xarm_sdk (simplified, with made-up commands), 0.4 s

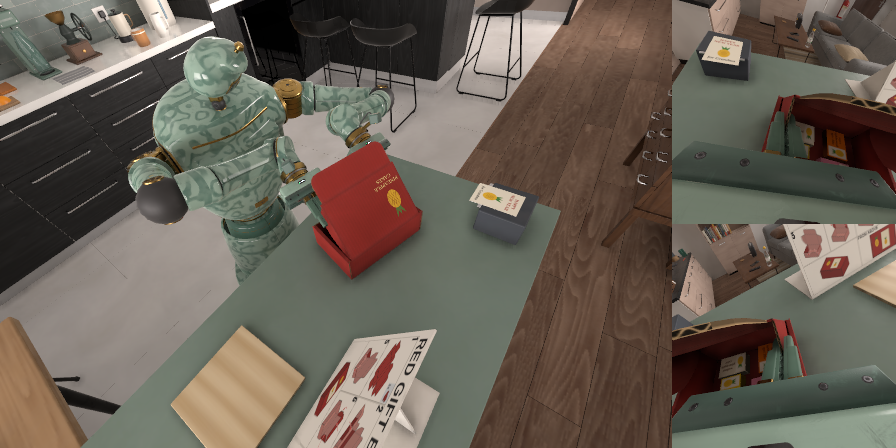R 599 -20 132, 87 -14 -48, -19 -98 -6, 2. L 625 191 133, 88 -7 -47, -5 -100 6, 2. Base. Camera 1008 -285 674, -53 38 -76, 69 72 -12
right.set_servo_cartesian([598.8, -19.9, 131.6, -172.7, -61.1, -17.4])
right.set_gripper_position(18)
left.set_servo_cartesian([625.4, 191.3, 132.9, 173.1, -61.7, 3.3])
left.set_gripper_position(18)
base.move(0.0, 0.0, 0.0)

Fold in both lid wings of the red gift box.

right.set_servo_cartesian([597.7, -19.9, 128.3, -173.3, -59.9, -16.5])
right.set_gripper_position(188)
left.set_servo_cartesian([626.4, 191.2, 131.5, 174.2, -60.8, 2.8])
left.set_gripper_position(27)
base.move(-0.2, 0.0, 0.0)
